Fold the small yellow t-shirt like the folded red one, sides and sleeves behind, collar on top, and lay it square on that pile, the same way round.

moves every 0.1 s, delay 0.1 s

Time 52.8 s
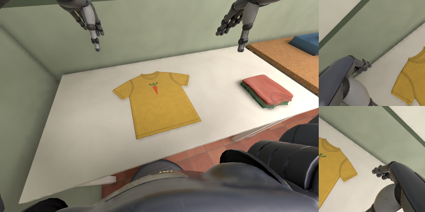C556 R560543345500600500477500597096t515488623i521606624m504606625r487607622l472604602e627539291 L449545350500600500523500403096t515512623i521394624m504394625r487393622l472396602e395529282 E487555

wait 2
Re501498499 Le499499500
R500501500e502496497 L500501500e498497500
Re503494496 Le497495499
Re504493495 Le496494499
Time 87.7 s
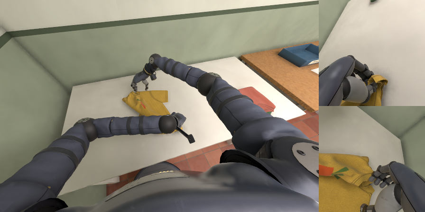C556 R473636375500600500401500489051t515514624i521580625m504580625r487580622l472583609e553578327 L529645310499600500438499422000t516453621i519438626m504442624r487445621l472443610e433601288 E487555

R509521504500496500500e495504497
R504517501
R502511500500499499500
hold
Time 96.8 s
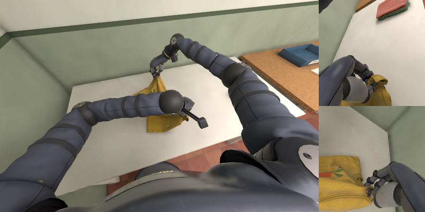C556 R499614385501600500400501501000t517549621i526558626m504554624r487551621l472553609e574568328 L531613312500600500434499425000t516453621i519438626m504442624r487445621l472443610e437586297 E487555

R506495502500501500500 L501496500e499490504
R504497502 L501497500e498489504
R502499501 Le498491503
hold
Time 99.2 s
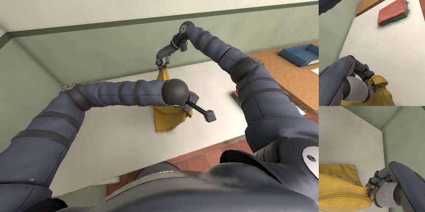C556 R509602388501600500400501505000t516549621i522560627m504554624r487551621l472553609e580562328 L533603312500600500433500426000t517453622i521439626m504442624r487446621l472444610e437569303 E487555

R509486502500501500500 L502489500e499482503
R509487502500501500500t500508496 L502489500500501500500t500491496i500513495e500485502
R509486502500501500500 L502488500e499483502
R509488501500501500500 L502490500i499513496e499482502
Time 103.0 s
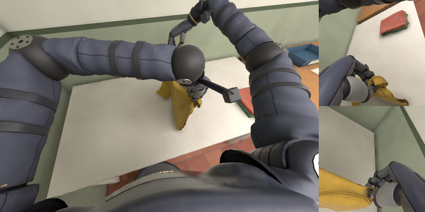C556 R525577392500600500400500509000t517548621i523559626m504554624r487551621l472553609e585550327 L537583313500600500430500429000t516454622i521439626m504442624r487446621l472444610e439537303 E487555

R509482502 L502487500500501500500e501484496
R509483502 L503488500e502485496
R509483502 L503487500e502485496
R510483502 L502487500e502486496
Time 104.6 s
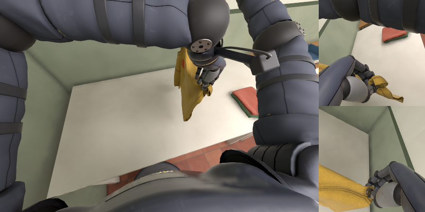C556 R537556395500600500401500512000t517548621i523559626m504554624r487551621l472553609e582538326 L541567314501600500428500431000t516454622i521439626m504442624r487446621l472444610e442515296 E487555

hold
hold
hold
hold
hold
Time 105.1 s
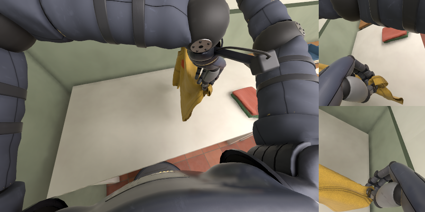C556 R537556395500600500401500512000t517548621i523559626m504554624r487551621l472553609e582538326 L541567314501600500428500431000t516454622i521439626m504442624r487446621l472444610e441515296 E487555

hold
hold
hold
hold
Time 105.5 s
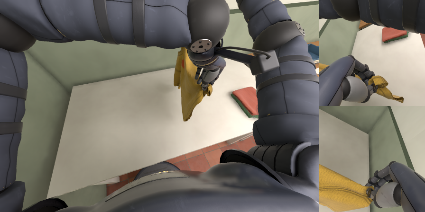C556 R537556395500600500401500512000t517548621i523559626m504554624r487551621l472553609e582538326 L541567314501600500428500431000t516454622i521439626m504442624r487446621l472444610e441515296 E487555

hold
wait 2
R499502500 L500501499
R499504499 L500502499501500501500
R499509499 L500505499
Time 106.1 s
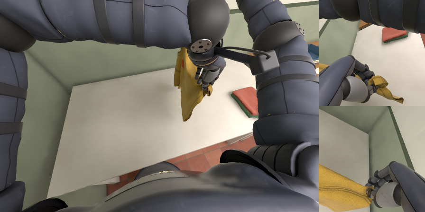C556 R537557395500600500401500512000t517548621i523559626m504554624r487551621l472553609e582538326 L541567314501600500428500431000t516454622i521439626m504442624r487446621l472444610e442515296 E487555

R498513499 L500507498
R496518499 L500510498
R494521498499499500500 L500512498
R492522498 L500514498
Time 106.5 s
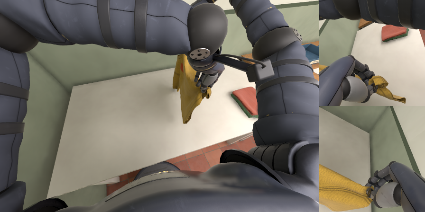C556 R536562395500600500401500512000t517548621i523559626m504554624r487551621l472553609e584542326 L541570313500600501428500431000t516454622i521439626m504442624r487446621l472444610e442516297 E487555

R490522497 L499514498
R488521497 L498514497
R486519496 L497513497
R483516496 L496512498
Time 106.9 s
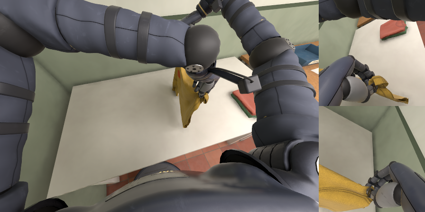C556 R532572393500600499401500511000t517548621i523559626m504554624r487551621l472553609e586548326 L541577312500600501428500431000t516454622i521439626m504442624r487446621l472444610e442518298 E487555

R482516495 L496512498
R481515495 L495512497
R481514495e498505501 L494511497e495509503
R481513495 L494511498e493514505
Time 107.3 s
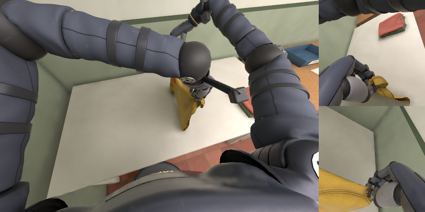C556 R524579391500600499401500511000t517548621i523559626m504554624r487551621l472553609e585552327 L539582311500600501428500431000t516454622i521439626m504442624r487446621l472444610e441521299 E487555

R481514495 L493511498e493515505
R480515495 L493511497e494513504
R480514495 L493512497e494515504
R481514495 L493513497500501501500e493520505
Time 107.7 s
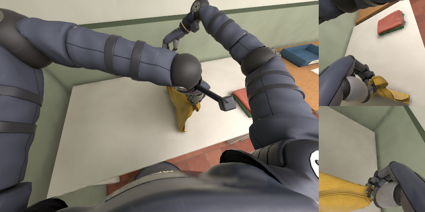C556 R515586389500600499401500511000t517548621i523559626m504554624r487551621l472553609e583554327 L536587310500600501428500431000t516454622i521439626m504442624r487446621l472444610e438527301 E487555

R482515495 L492513497e492517504
R482516496 L490513497
R482516496 L488514497
R482516495 L487515496
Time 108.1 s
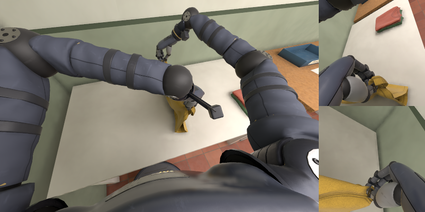C556 R507592387500600499401500511000t517548621i523559626m504554624r487551621l472553609e580557328 L532593309499600501427500431000t516454622i521439626m504442624r487446621l472444610e435534302 E487555

R483515495 L485515495500501500500
R482515495 L484515494
R483516495 L482515495
R483515495 L481514495
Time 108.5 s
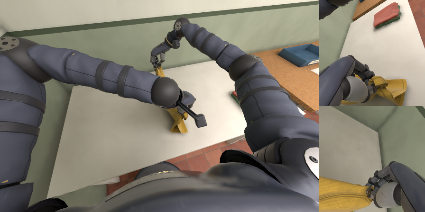C556 R500599385500600499401500511000t517548621i523559626m504554624r487551621l472553609e577561329 L526600307499600501427500432000t516454622i521439626m504442624r487446621l472444610e429538302 E487555

R483515495 L481514495500501500500
R483514495 L481515495
R484514496 L481515495e483505495
R484514496e491504501 L481514494
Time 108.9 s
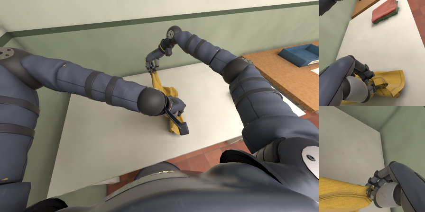C556 R492606383500600499401500511000t517548621i523559626m504554624r487551621l472553609e573565329 L518606305499600501426500433000t516454622i521439626m504442624r487446621l472444610e421542300 E487555

R484515495 L481514494
R484514495 L481514495499501500500
R484515495 L481514495
R483515495 L482515495
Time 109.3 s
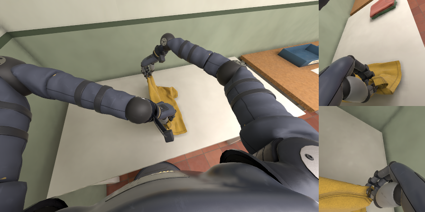C556 R485613381500600499401500511000t517548621i523559626m504554624r487551621l472553609e568567330 L509613303500600500426500433000t516454622i521439626m504442624r487446621l472444610e413545298 E487555

R483516495 L482515495500501500500
R482515495 L482515495
R482515495 L482515494500501500500
R482516495 L482515495
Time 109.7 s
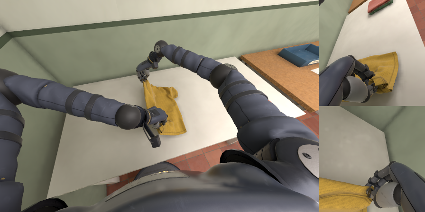C556 R477619379500600499401500511000t517548621i523559626m504554624r487551621l472553609e563570329 L501619300500600500425500434000t516454622i521439626m504442624r487446621l472444610e405550294 E487555

R482516495 L483515495500501500500
R483515495 L483515495
R482515495 L482515495500501500500e484507487
R482516495 L482515495e485503488
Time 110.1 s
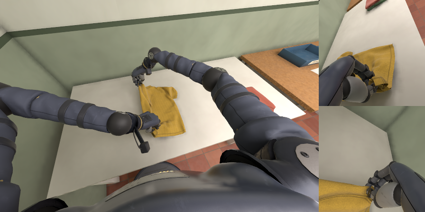C556 R470626377500600499401500511000t517548621i523559626m504554624r487551621l472553609e556574329 L494626298500600500424500435000t516454622i521439626m504442624r487446621l472444610e397555288 E487555

R482516495e485505498 L482515494500501500500e485506486
R483516495 L482515495
R482514495 L482514495500501501500
R482516494 L483515495
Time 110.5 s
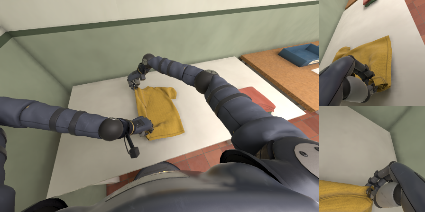C556 R462633375500600499401500511000t517548621i523559626m504554624r487551621l472553609e549576328 L486632296500600500423500436000t516454622i521439626m504442624r487446621l472444610e390558282 E487555

R483515495 L483515495500501500500
R486513496 L485512496
R489510497 L488509497500501500500
R492506498 L493506498
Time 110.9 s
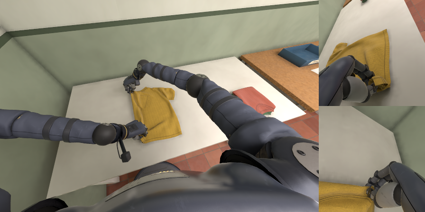C556 R455640373500600499401500511000t517548621i523559626m504554624r487551621l472553609e541579326 L478639294499600501422500437000t516454622i521439626m504442624r487446621l472444610e384561276 E487555

R496504499 L496504499
R498502499
hold
L500500500
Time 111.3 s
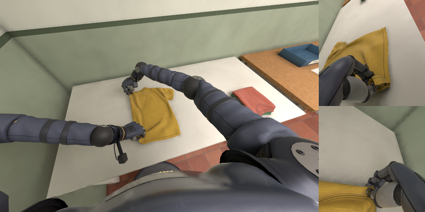C556 R452642372500600499401500511000t517548621i523559626m504554624r487551621l472553609e538580325 L476641293499600501422500438000t516454622i521439626m504442624r487446621l472444610e382561273 E487555

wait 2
R500500500 L501502501
R499500500 L501504502500499500500
R498501500 L502505503500498500500
R497502499501501500500 L502507504500498500500
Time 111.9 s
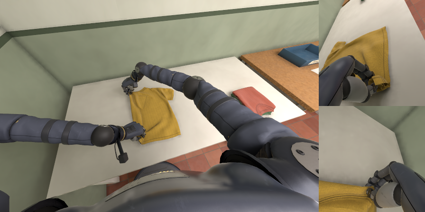C556 R452642372500600499401500511000t517548621i523559626m504554624r487551621l472553609e537580325 L476642294499600500422500437000t516454622i521439626m504442624r487446621l472444610e383562274 E487555

R497502499 L502509504500498499500
R497502499 L502508504500497499500
L502506504
R498500499t500508497i498487496 L502504503500499500500
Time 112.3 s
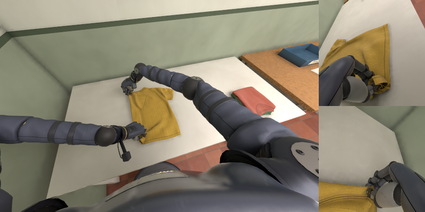C556 R451643372500600500401500512000t517548621i523559626m504554624r487551621l472553609e536580324 L477645295500600500424500434000t516454622i521439626m504442624r487446621l472444610e384566274 E487555

Rt500503499i498490497m501500500r500502500l500502500 L501502501t500496498i500510497m500501500r500499500l500499500
Rt499494502i498496498m500503501r500505500l500505500 L500501500t499505501i500505498m500500501r500497501l500496500
Rt499487502i499499498m500505501r500508500l500506500 Lt499511502i500502499m500499501r500495501l500495500
Rt499487503i499500499l500506500 Lt499511502
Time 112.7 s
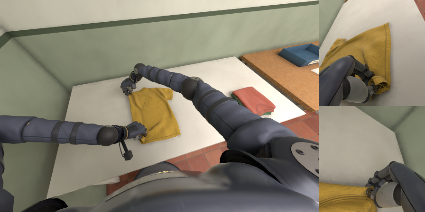C556 R450643371500600500401500512000t516547622i522559627m504555624r487553621l472555609e536580324 L478646296500600500425500434000t516455622i521440626m504442624r487445621l472443610e384567274 E487555

Rt499489502l500504500 Lt499509502m500499501r500497500
Rt500493500i500504500m500504500r500504500l500505500 Lt499507501i500496500m500495501r500495500l500495500
Rt500495500i500505500m500505500r500505500l500506500 Lt500505500i500495500m500493500r500495500l500495500
Lt500503500m501493500
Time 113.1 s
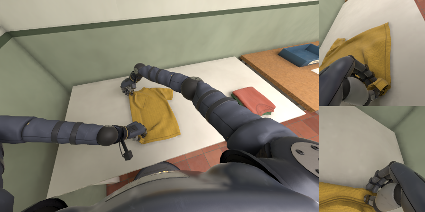C556 R450643371500600500401500512012t515533625i521559625m504560625r487560621l472562609e536580324 L477646296500600500425500434012t515467624i521441625m504440625r487440622l472438610e384567274 E487555

hold
Rt500496500i500504500m500504500r500504500l500504500 Lt500504500i500496500m500497500r500496500l500496500
Rt500495500i500505500m500505500r500505500l500505500 Lt500505500i500495500m500497500r500495500l500495500
hold
